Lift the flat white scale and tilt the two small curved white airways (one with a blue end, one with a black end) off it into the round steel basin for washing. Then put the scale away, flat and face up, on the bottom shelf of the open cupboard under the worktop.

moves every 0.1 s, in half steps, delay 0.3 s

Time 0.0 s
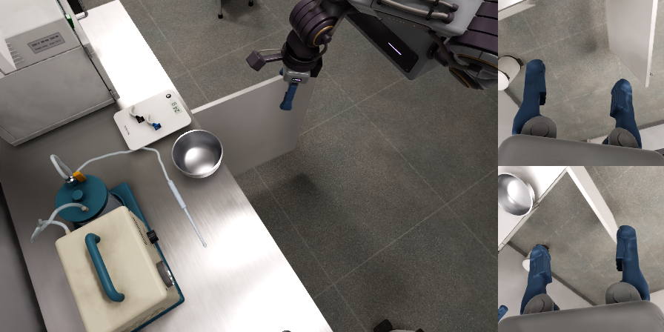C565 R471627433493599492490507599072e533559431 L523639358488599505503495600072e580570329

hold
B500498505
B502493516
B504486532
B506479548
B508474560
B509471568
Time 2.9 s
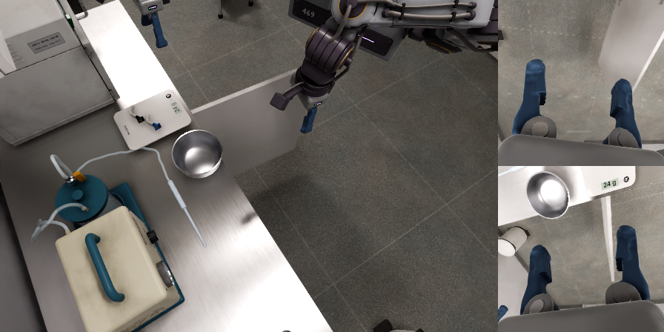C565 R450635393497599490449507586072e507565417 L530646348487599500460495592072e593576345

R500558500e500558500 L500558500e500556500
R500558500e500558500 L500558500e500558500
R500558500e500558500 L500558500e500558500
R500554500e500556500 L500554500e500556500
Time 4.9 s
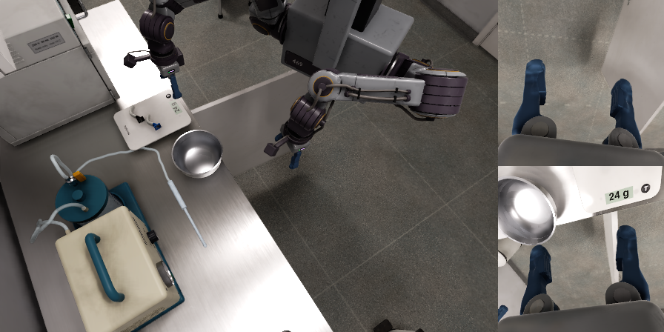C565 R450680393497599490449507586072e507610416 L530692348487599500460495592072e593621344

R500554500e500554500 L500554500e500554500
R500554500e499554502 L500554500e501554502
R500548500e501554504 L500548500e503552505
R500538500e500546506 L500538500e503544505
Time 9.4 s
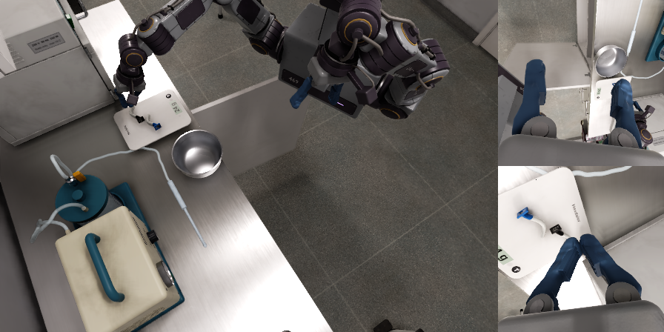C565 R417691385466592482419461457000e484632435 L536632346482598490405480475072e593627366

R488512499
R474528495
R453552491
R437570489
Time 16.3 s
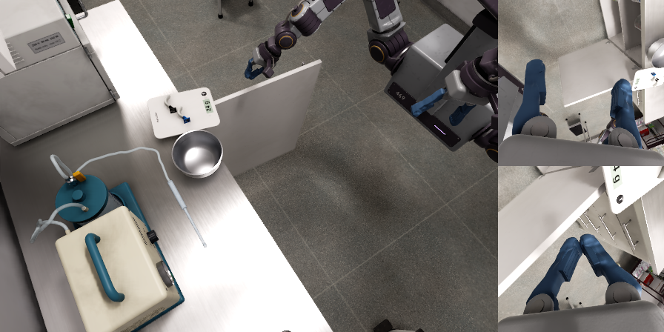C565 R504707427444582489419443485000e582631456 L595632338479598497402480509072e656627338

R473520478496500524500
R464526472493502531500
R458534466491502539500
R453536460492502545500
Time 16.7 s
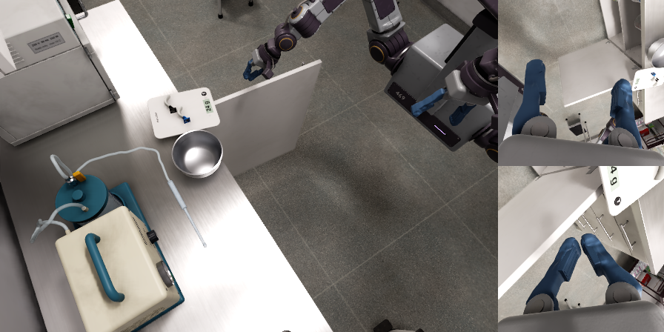C565 R503708426441580489422440485005e581631456 L595632338479598497402480509072e656627338

R450538457491500547500
R450538457491502549500
R451536460491500547500
R456534463492502543500
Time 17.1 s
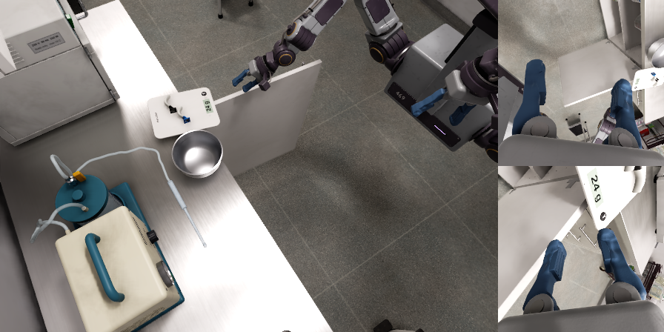C565 R496713420425565487436424489037e575635453 L595632338479598497402480509072e656627338

R463528469492500537500
R473522476494500529500
R483514485
hold
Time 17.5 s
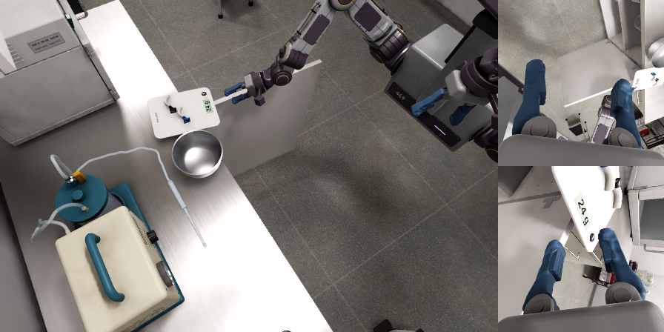C565 R488719414412544485456410493037e565643446 L595632338479598497402480509072e656627338

hold
hold
hold
R496504499498500506500
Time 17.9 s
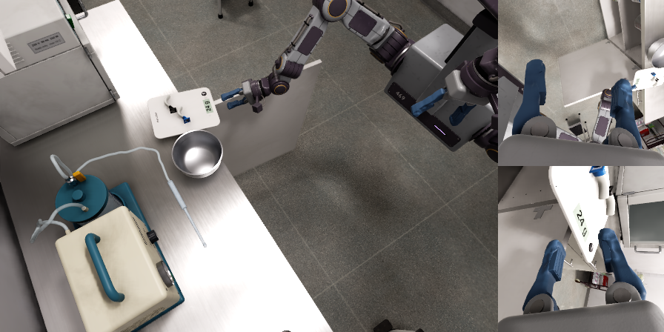C565 R485721411408535484465406494037e560649443 L595632338479598497402480509072e656627338

R492508498499500512500
R488516499496500522500
R484520498496500530500
R480524499494500536500
R476526498494500538500
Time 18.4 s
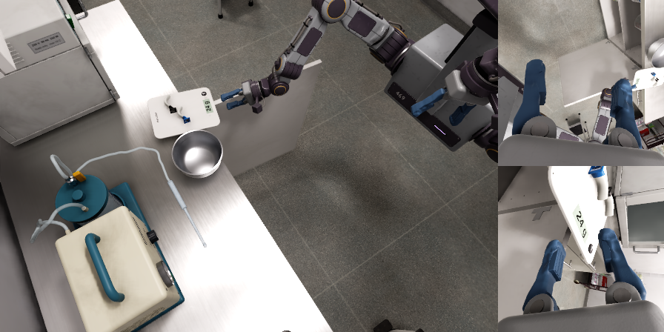C565 R485722411407532484468405495037e560650442 L595632338479598497402480509072e656627338

R469522498493500531500
R464518496496500524500
R458510495496500514500
R453506491498500508500
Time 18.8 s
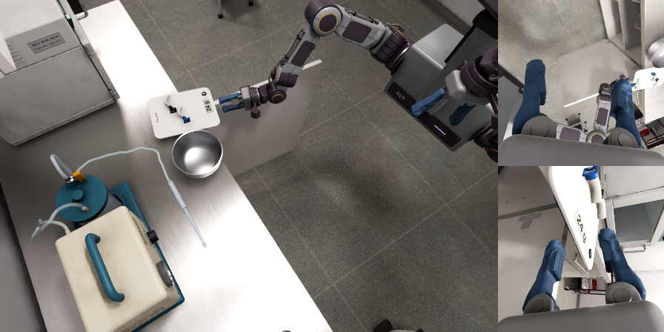C565 R481725411403515483485401497037e555658437 L595632338479598497402480509072e656627338

R449502490
R444500491
R446500492
R449500490
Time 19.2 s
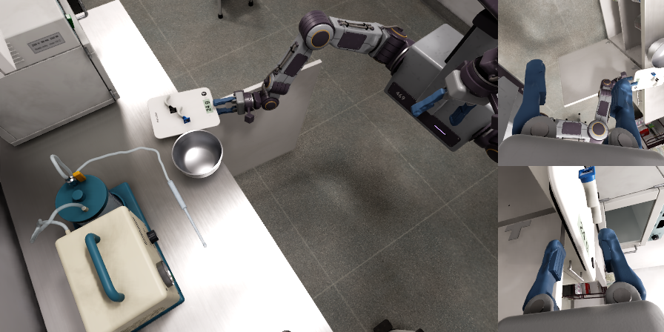C565 R475727410402504483496400500037e552666434 L595632338479598497402480509072e656627338

R455498492
R462498494501500498463
R471500494
R480500497
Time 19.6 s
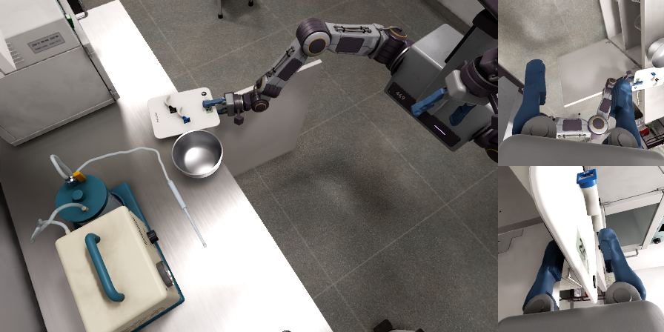C565 R466727409401503483497400500037e551671433 L595632338479598497403480509072e656627338

R488500497
R494498498500500500500
R498494499499500504500
R500490500498500508500
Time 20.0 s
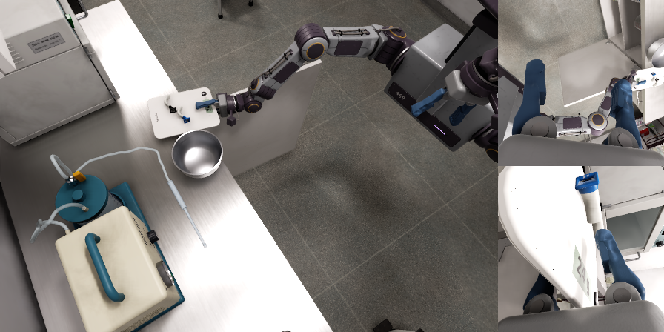C565 R461727408401504483496400500027e551675432 L595632338479598497403480509072e656627338

R500484500498500514500
R500480500497500518500
R500472500497500520500
R498468499496500522500
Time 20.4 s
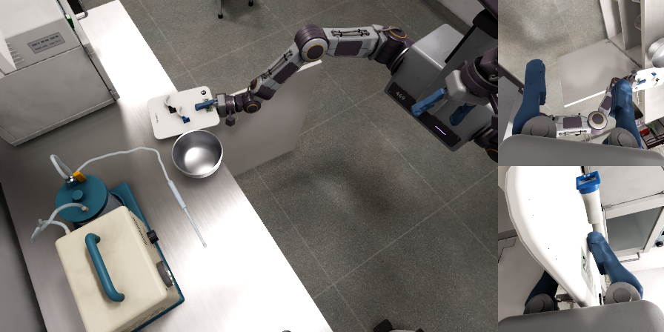C565 R460727407401503483497400500014e551675432 L595632338479598497402480509072e656627338

R498460501496500524500
R498456501496500524500
R498448501497500520500
R498440499498500514500
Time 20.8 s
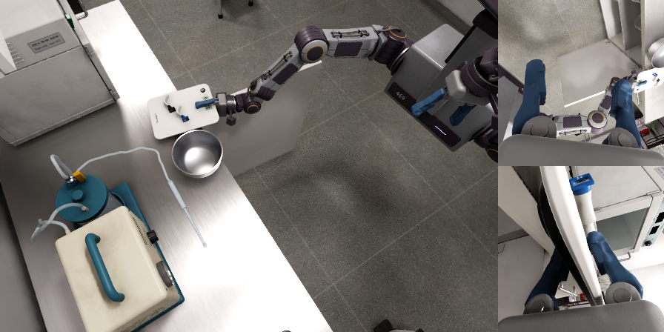C565 R460724407402493483506400502014e551676431 L595632338480598497402480509072e656627338

R498436499497500510500
R498434499e510456501
R498442501
R498452499
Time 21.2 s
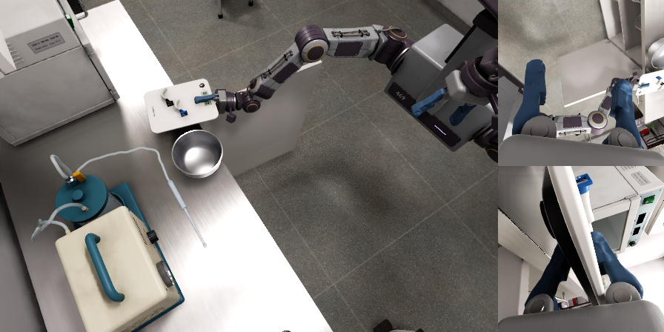C565 R460716408403483483517401503014e551674431 L595632338480598497402480509072e656627338

R498468499
hold
hold
R500496500501500504500
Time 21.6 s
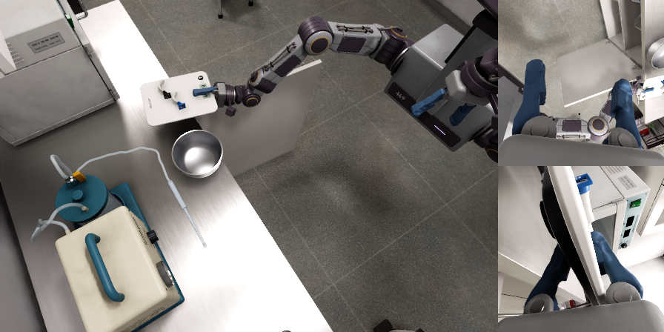C565 R460707408403481483518402504014e552668431 L595632338480598497402480509072e656627338

hold
hold
R498498499499500502500
R501498496
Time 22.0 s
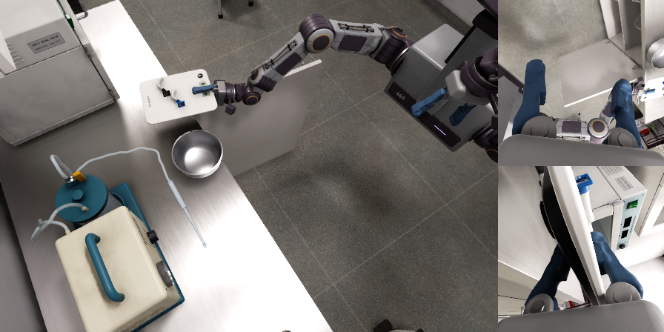C565 R460705408403481483519402504014e553666432 L595632338480598497402480509072e656627338

R504500485
R512500472
R518500457500502500500
R522500448
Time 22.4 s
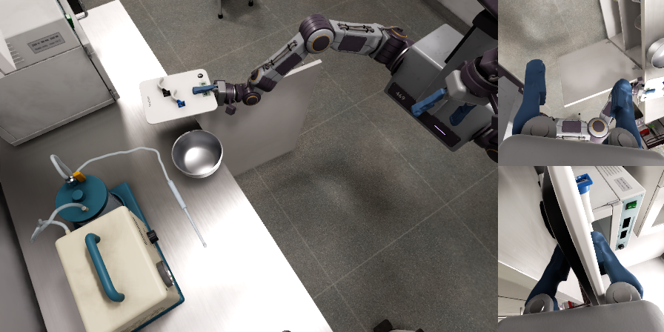C565 R460705407403481483519402504014e553666431 L595632338480598497402480509072e656627338

R525500440502500501500
R525502438502500501500
R525504438
R522502442
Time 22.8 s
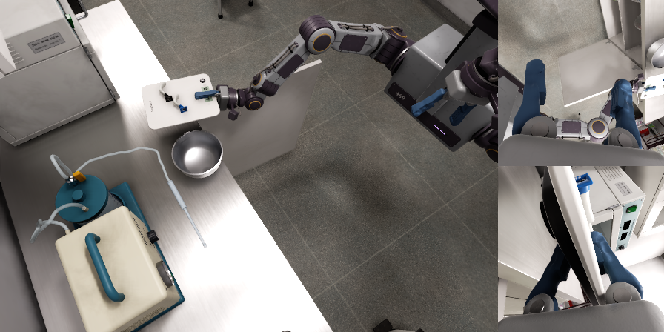C565 R463706402403481484518402503014e553666431 L595632338480598497402480509072e656627338

R520500449
R514500462
hold
R503498490502500501500
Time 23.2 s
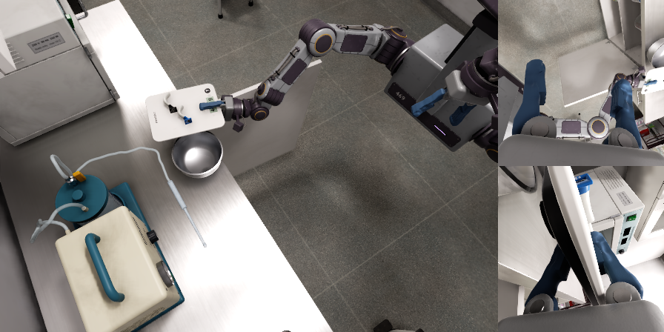C565 R467706392403482484518402502014e553667428 L595632338480598497402480509072e656627338

hold
hold
hold
hold
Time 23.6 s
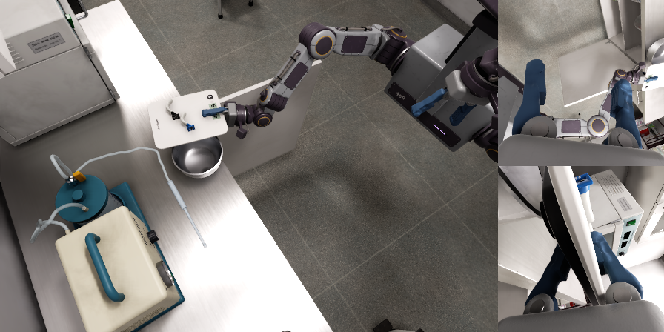C565 R469707388403482484518402502014e553668427 L595632338480598497402480509072e656627338

hold
R498498501
hold
hold
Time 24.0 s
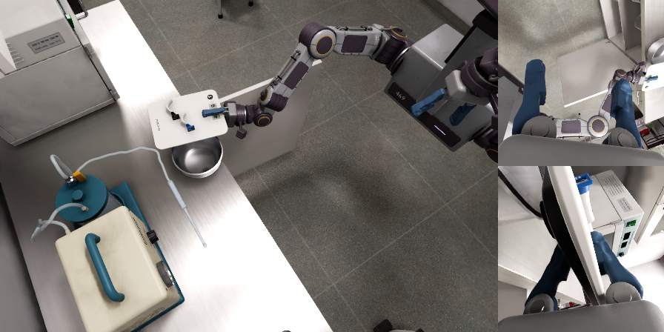C565 R469707387403483484517401501014e553668427 L595632338480598497402480509072e656627338

R498496499
hold
R498496499
hold
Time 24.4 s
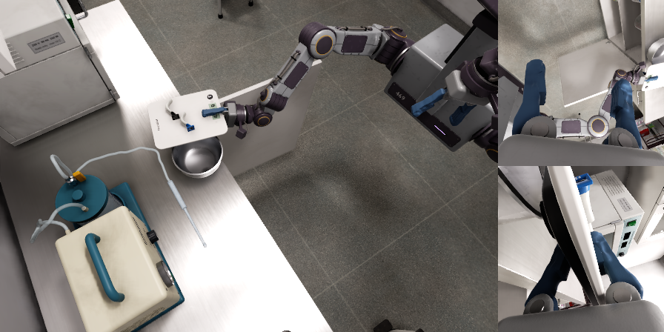C565 R469707388403483484517401501014e553668427 L595632338480598497402480509072e656627338

hold
R498496499501500504500
R498496499503500505500
R498494499505500505500
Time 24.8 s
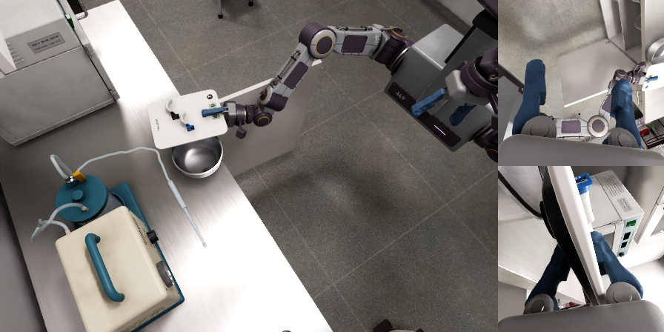C565 R469707387403483484517401501014e553668427 L595632338480598497402480509072e656627338

R498492499508500508500
R500490500510500509500
R500488500512500509500
R500488500512500509500
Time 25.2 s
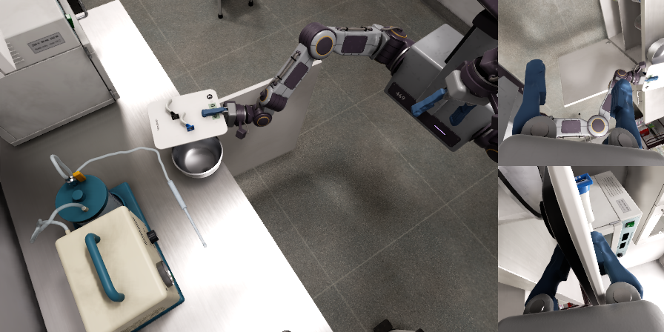C565 R469706387403482484518402500014e553668427 L595632338480598497402480509072e656627338

R498488499512500509500
R498490499512500509500
R498490499510502509500
R500492500510502509500
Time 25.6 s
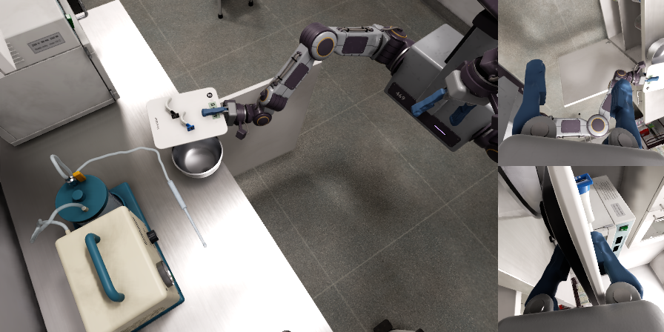C565 R469705387404479483522403494014e554667425 L595632338480598497402480509072e656627338

R500492500509500506500
R500492500509500506500
R498490499507500506500
R498492499506500508500
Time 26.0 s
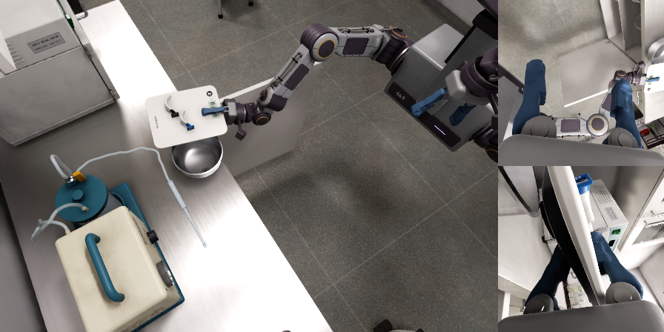C565 R469704387405477482526404487014e554667424 L595632338480598497402480509072e656627338

R498492499506500508500
R498492499509500506500
R500492500509500506500
R501490498509500506500
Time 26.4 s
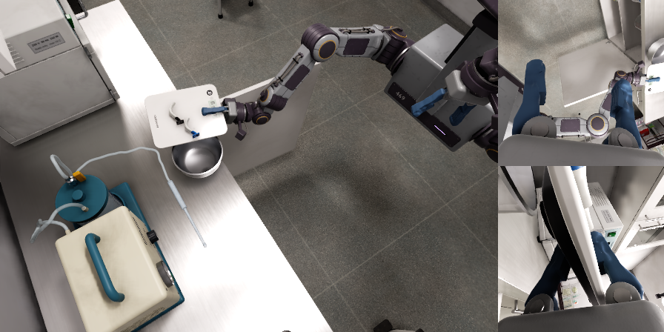C565 R469703387405475481528406483014e554667423 L595632338480598497402480509072e656627338

R501490498508500508500
R499490498508500508500
R500492500509500506500
R506492502
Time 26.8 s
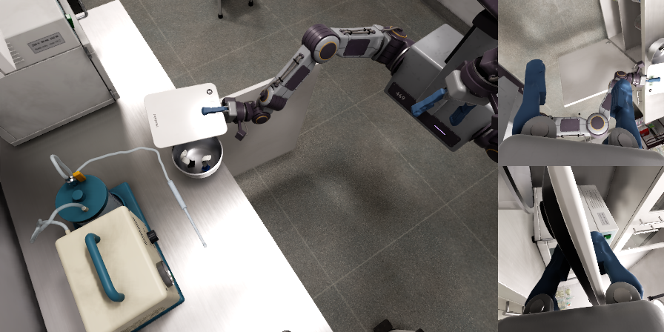C565 R469702387406474479531407479014e555666422 L595632338480598497402480509072e656627338

R518492503506498502500
R534492505501496498500
R553496510498492491500
R577498515492490485500
